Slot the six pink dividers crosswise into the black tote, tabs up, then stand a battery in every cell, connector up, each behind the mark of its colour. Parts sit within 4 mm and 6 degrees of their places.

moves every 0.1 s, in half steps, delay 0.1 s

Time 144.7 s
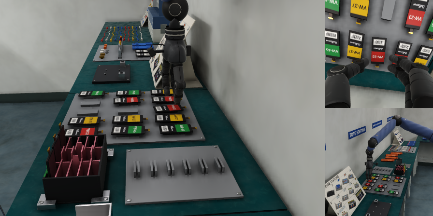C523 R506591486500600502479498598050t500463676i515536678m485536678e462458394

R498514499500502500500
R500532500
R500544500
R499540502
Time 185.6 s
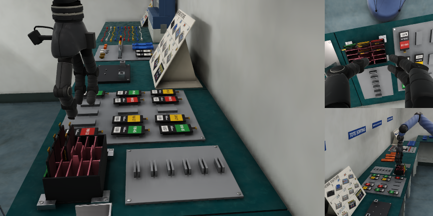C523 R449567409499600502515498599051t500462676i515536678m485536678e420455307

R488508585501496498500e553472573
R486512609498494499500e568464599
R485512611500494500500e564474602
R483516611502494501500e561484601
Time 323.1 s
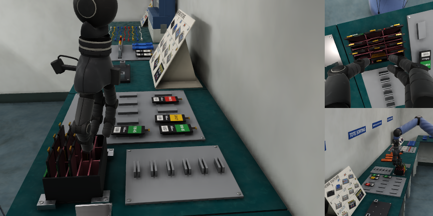C523 R459578397490599504519498598049t500464677i515535678m485535678e418465301

R492462531517496487500
R491474539517496489500e474516472
R493486544513496492500e489508488
R494496536508496496500e501504498
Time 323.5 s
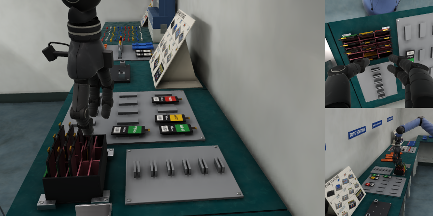C523 R458573403498599513516487598049t500464677i515535678m485535678e414467296

R496500518
R497502503
R496502499
R496500501
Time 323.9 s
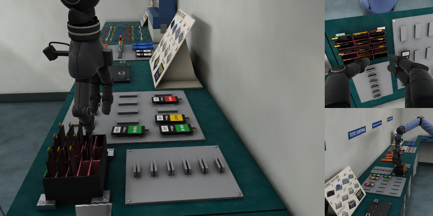C523 R458574406498599516515485598048t500464676i515535678m485535678e414467297

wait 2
Rt500498500
hold
R496500501t500498501
R491500501
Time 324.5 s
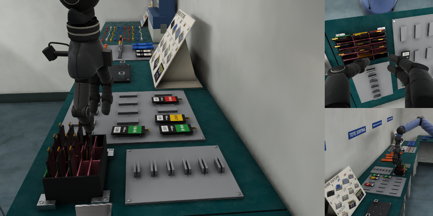C523 R458574406498599516515485598049t500464676i515535678m485535678e414467297

R487500500
R487500500
R487500500
R489502501
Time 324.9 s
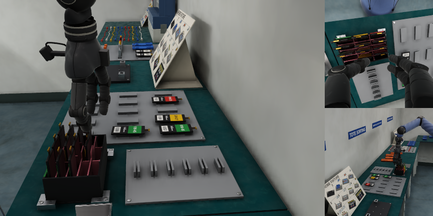C523 R456574406498599515515485598048t500464677i515535678m485535678e414467296

R491500501
Rt500497501
hold
hold
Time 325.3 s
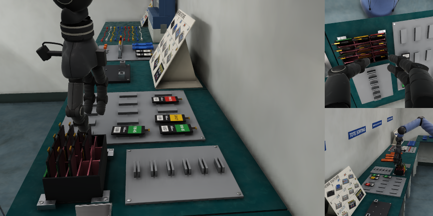C523 R455574406498599515514485598048t500464677i515535678m485535678e413467296

hold
R497498501
hold
Rt500497500
R497496501
R497492501t500497500i500501500m500501500
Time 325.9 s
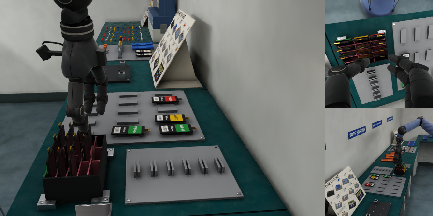C523 R455573406498599516515485598050t500462677i515535678m485535678e413468296

R502484505498500499500t500497500
R507474511492500497500t500501500
R514472522486500497500
R519474530480500497500e549432578
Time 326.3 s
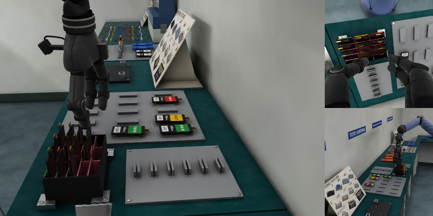C523 R456570407499599512514488598052t500461677i515536678m485536678e415465298

R516482527482500498500e544444570
R506490513490500499500
hold
hold
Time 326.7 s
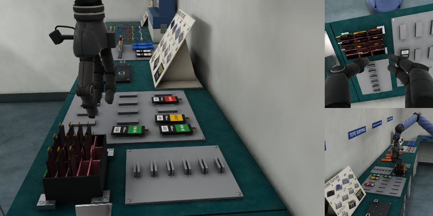C523 R459568411500600502515498599051t500462677i515536678m485536678e423454310

hold
hold
hold
hold
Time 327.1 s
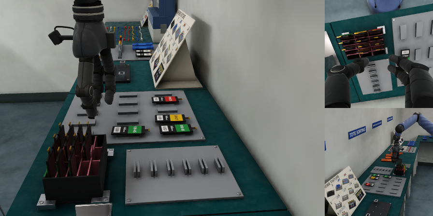C523 R459568411500600502514498599051t500462677i515536678m485536678e423454310

hold
hold
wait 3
R498498499
hold
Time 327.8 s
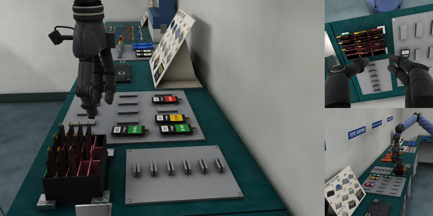C523 R459568410500600502514498599051t500462677i515536678m485536678e423454310

hold
hold
R513500536500496500500
R529504569500492500500
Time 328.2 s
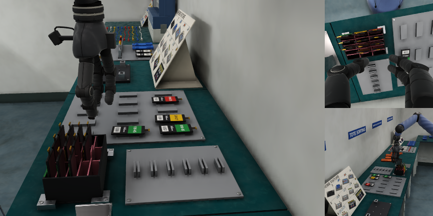C523 R459568410500600502514498599051t500462677i515536678m485536678e423454310

R537508589498488499500e559478588
R539514589498486499500e557482587
R535528584501488498500e555498580
R531546576503490499500e555516574
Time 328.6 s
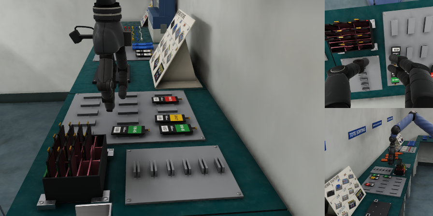C523 R468571428499600501505499600051t500462677i515536678m485536678e438449332

R529564565503490499500e553530567
R527572558501492498500e552542558
R522568552501494498500e550562540
R517556544501494498500e542568525
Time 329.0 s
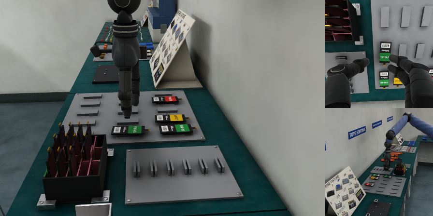C523 R475585442499600501499499600051t500462677i515536678m485536678e449457346

R509534524e524546510
Re507518498
hold
hold
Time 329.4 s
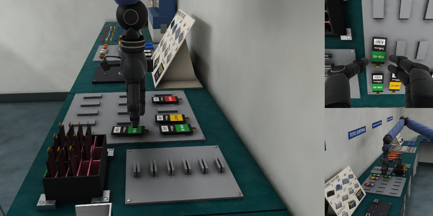C523 R477591446499600501497499600051t500462677i515536678m485536678e453462349

hold
hold
hold
R499498502
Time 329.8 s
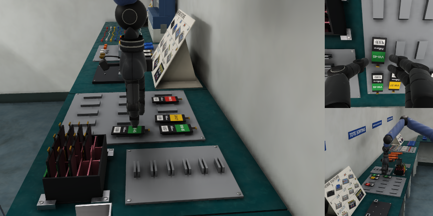C523 R477591446500600501497499600051t500462677i515536678m485536678e453462348

hold
R497498503
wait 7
R497496501
hold
hold
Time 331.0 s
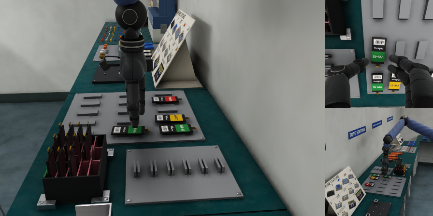C523 R477591446500600501497499600051t500462677i515536678m485536678e453462349

hold
R496514499
R496532499501502498500
R498542499e510528497
R498538499e508522501
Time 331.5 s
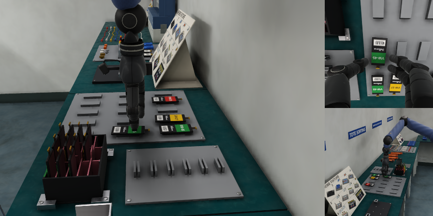C523 R477596446500600502498498600051t500462677i515536678m485536678e454466349

R497524501
R497510501
hold
hold
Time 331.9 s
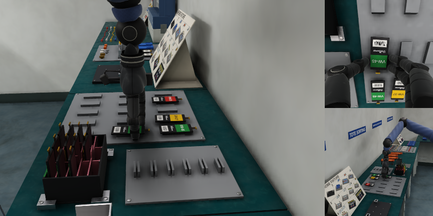C523 R477601446500600502498498600051t500462677i515536678m485536678e455467349

Rt500505500i500496500m500496500
Rt500507500i500494500m500494500
Rt500504499i500498500m500497500
Rt500507498i500495499m500495499
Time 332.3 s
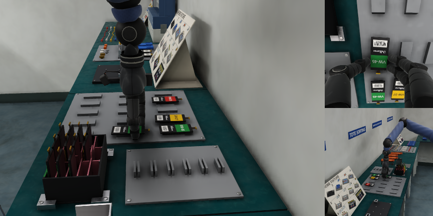C523 R477601446500600502498498600044t500466677i515533678m485533678e455467349

Rt500510497i500493498m500492498
hold
R499492502i500492499
R503460497
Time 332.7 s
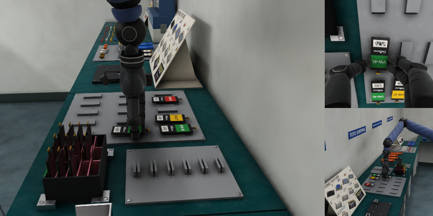C523 R477600446500600502498498600041t500468676i515532678m485532678e455467349

R515430488
R541438465500498500500e476476464
R568468443e479492461
R585490432499496502500e485506463
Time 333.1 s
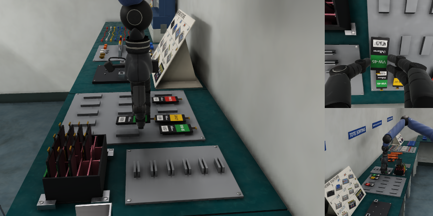C523 R485590439500600502497498600041t500468676i515532678m485532678e450463343

R589500431500496500500e489510471
R586500432e491510476
R585498432499496497500e494516479
R585498430e500538475
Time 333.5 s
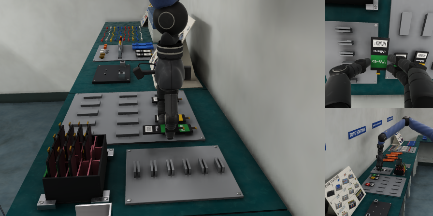C523 R504590424499600503494497600041t500468676i515532678m485532678e448464337

R585500430499496497500e504540482
R586502428
R584504434499498497500
R564524448498498499500
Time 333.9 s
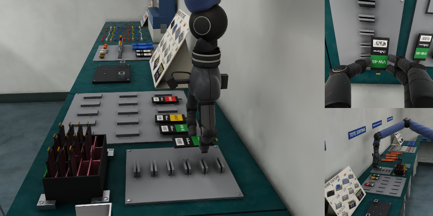C523 R523591408499600503492497600041t500468676i515532678m485532678e448470334

R544544464
R523538482497498497500
R506516496t500507499i500495499m500494499
R497500503t500502500i500498500m500498500
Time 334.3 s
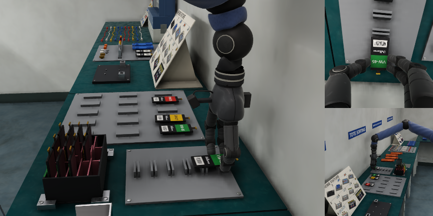C523 R529599403499600502490498600041t500468676i515532678m485532678e450474336

Rt500499500i500501500m500501500
Rt500498500i500502500m500502500
Rt500497500i500504500m500504500
Ri500503500
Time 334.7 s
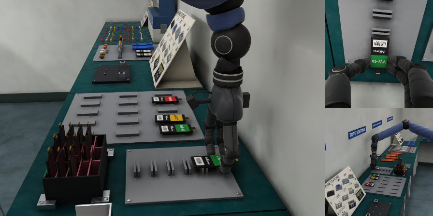C523 R529599403500600502490498600045t500465677i515533678m485533678e450475335

R497496501m500502500
Rt500499500
R500496500500502500500t500499500
R510498501500514500500e507504511
R521500501500526500500e511508517
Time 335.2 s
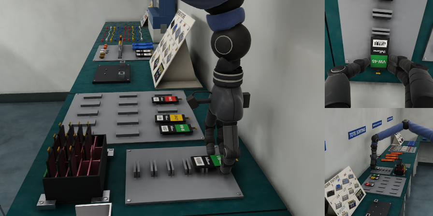C523 R529599403500600502491498600050t500463677i515536678m485536678e450475335

R527502501500530500500
R527502501500528500500
R516500501500518500500
hold
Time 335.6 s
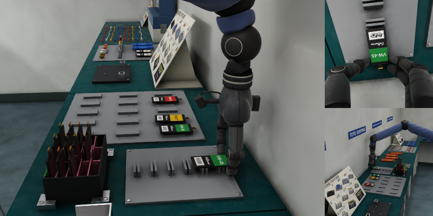C523 R535600403500600502512498599050t500463677i515536678m485536678e453477339

R497494501
hold
hold
hold
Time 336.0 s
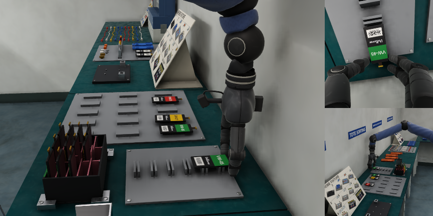C523 R535600403500600502513498599050t500463677i515536678m485536678e453477339

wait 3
R499496502
Rt500504500i500495500m500496500
R499498504t500505500i500494500m500495500
Rt500505500m500495500
Rt500501500i500499500m500499500
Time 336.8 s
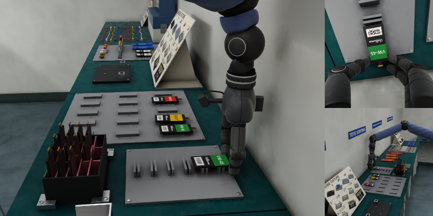C523 R536600404500600502513498599043t500466677i515532678m485532678e453477339

Rt500503499i500498499m500499500
Rt500505498i500496498m500498499
R496492501
R489474501t500505499i500494499m500497499
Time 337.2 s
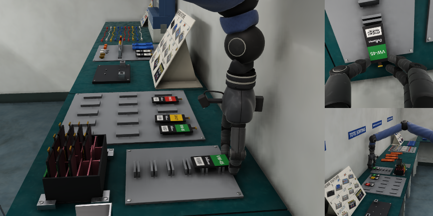C523 R535600404500600502513498599040t500469676i515532678m485530677e453477339

R481452500
R463434498e479472476
R444428496e472470465
R430434493m500499500e466472457
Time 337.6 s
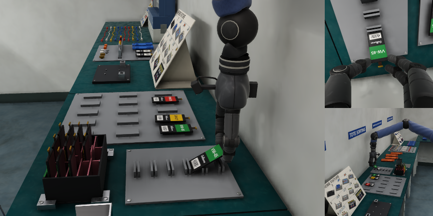C523 R530590403501600502513498599038t500469676i515532678m485528677e450473336

R424448493e466478457
R428468494
R438480496
R448478497
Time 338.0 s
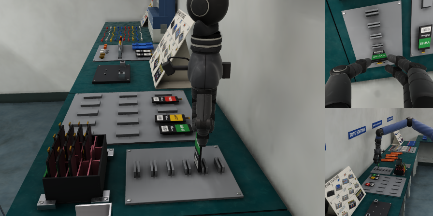C523 R514581402501600502513498599037t500469676i515531678m485527677e440467324

R456468498
R453442490501500504500
R443426481499500508500e470474475
R422436469499500515500e465480467
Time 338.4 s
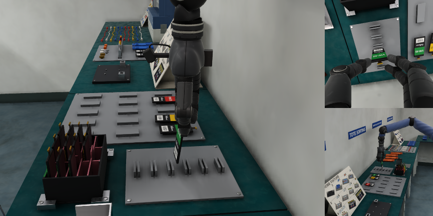C523 R506572400500600502514498599038t500469676i515531678m485527677e436466319

R405460463499502516500e463494460
R396478458498502518500e460502455
R392482457498502518500e453490457
R390484458e443486451
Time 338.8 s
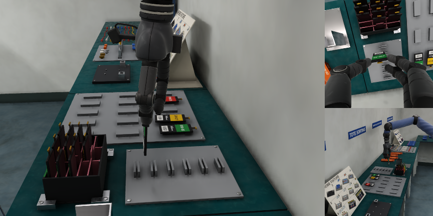C523 R483564391488599502515500599037t500469676i515531678m485527677e424462307

R390488458t500504499i500493498m500499500e435492444
R401492462499500504500e440500448
R417498470e449504457
R451500483e470504475
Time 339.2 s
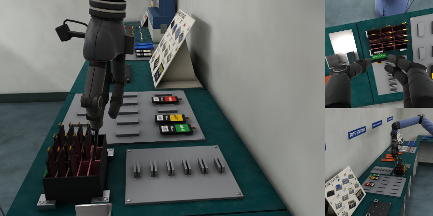C523 R463563383487599501515501599037t500469676i515531678m485527677e410461296

hold
hold
hold
hold
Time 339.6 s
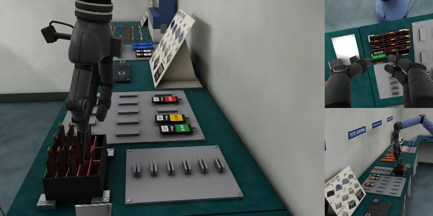C523 R461563382486599501515501599037t500469676i515531678m485526677e409461295

R496496501
hold
hold
hold
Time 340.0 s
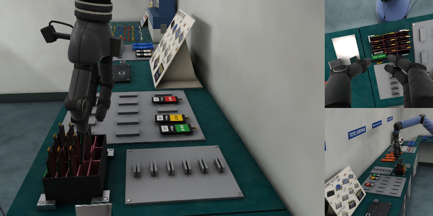C523 R460563382485599501515501599037t500469676i515531678m485526677e409461295

R499520502499500504500t500507499i500491498m500498500
R501546503499500508500
R501560504499500508500t500508498i500490498
R501558504m500498500e518522504
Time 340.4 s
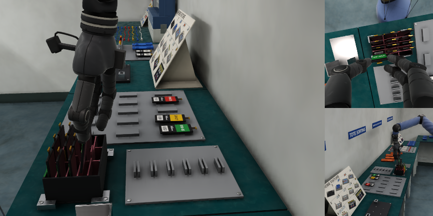C523 R461570382481598501515502599036t500469677i515531678m485525677e412462297

R497548501501502498500e507520498
R494536500500502494500
R492522499500500494500
R493512502502500494500
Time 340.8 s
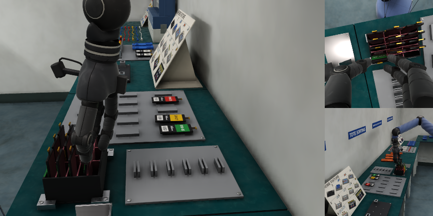C523 R461580382482598500516503599035t500470676i515532679m485523677e415465298

R495506502502500494500
R493506502500500494500
R494506500500500494500
R494506500500500494500
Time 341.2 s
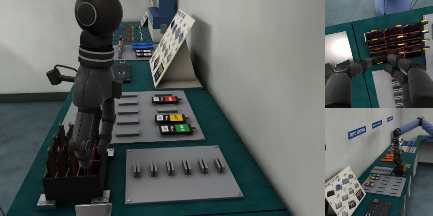C523 R460583382487599501516501599035t500470676i515532679m485523677e413468295

hold
R497498503501500498500
hold
hold
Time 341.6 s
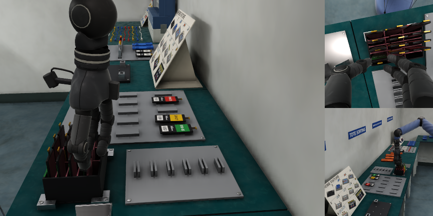C523 R459583382488599501516501599035t500470676i515532678m485523677e412469294

Rt500505499i500491498
Rt500502500i500497500
Rt500499500i500501500m500501500
Rt500498500i500502500m500502500
Rt500497500i500503500m500504500
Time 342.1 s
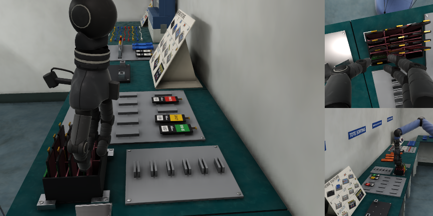C523 R460583382488599501516501599038t500468677i515533679m485524677e412469294

Rt500496500i500504500m500505500
Rt500496500m500508501
Ri500500499m500507501
Rt500499500m500506501
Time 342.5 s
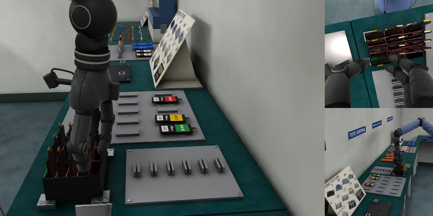C523 R459583382488599501516501599047t500464677i515536679m485531677e412469294

hold
hold
R500496500
R504494501
R503488503
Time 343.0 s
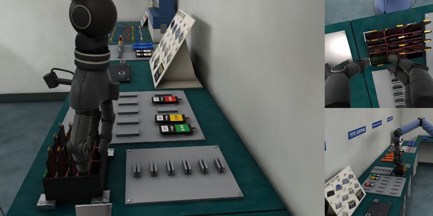C523 R460583382488599501516501599048t500464677i515535678m485534678e412469294

R501480503
R498468506503500497500
R496460511508500494500e475502481
R492460523514500490500
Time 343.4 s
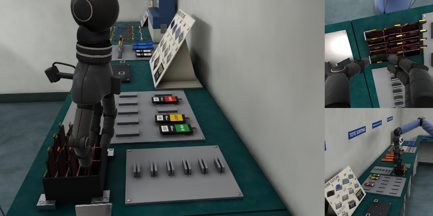C523 R460579383490599503516499599048t500464677i515535678m485534678e409469292

R493466533519500487500
R491480539517500489500
R493490540511500491500
R497498528
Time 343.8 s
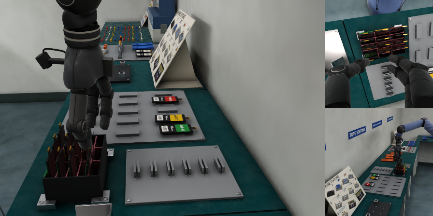C523 R460573390498599514515486598048t500464677i515535678m485534678e405472288

R498500512
R497500503502500501500
R494500500
hold
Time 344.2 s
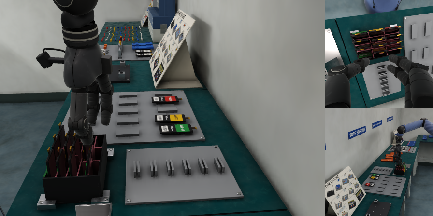C523 R460574393499599516515485598048t500464677i515535678m485534678e405473288

hold
Rt500499500
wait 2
R497500501
hold
R491500501
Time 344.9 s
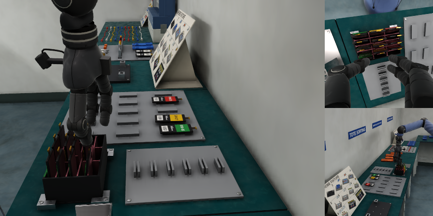C523 R459574392498599516515485598048t500464676i515535678m485534678e405473288

R485500501t500498501
R483500501
R481502500
R483502501
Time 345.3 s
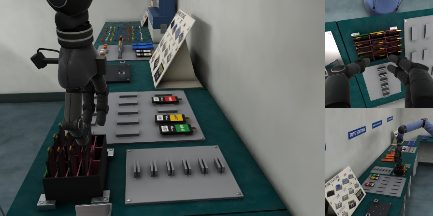C523 R457574392499599515515485598048t500464676i515535678m485534678e404474287

R487502500
R491502501t500498501
hold
hold
